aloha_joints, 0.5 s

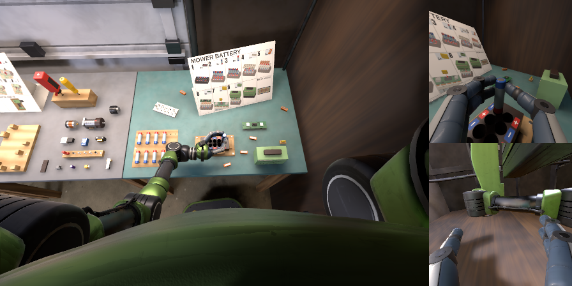R joints 0 -60 99 2 109 0, -1 -227 1275, -13 -2 99, -99 3 -13, 126, tips 0 -75 146, 12 74 147, -12 74 147. L joints -15 3 53 92 -86 -34, 441 -90 958, 50 -87 -1, -87 -50 -1, 12, tips 0 14 145, 12 -15 146, -12 -15 146. Torso joints 814. Base. Head -7 68. Camera 86 -7 1794, 37 -4 -93, -12 -99 0
[-0.258, 0.056, 0.926, 1.600, -1.494, -0.588, 0.10, 0.000, 0.014, 0.145, 0.012, -0.015, 0.146, -0.012, -0.015, 0.146, 0.000, -1.046, 1.720, 0.032, 1.901, 0.004, 1.00, 0.000, -0.075, 0.146, 0.012, 0.074, 0.147, -0.012, 0.074, 0.147, 0.814, 0.000, 0.000, 0.000, -0.120, 1.191]

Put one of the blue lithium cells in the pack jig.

[-0.256, 0.098, 0.815, 1.604, -1.497, -0.656, 0.00, 0.000, -0.001, 0.139, 0.012, -0.002, 0.141, -0.012, -0.001, 0.141, 0.000, -1.046, 1.720, 0.032, 1.901, 0.004, 1.00, 0.000, -0.075, 0.146, 0.012, 0.074, 0.147, -0.012, 0.074, 0.147, 0.814, 0.000, 0.000, 0.000, -0.121, 1.189]
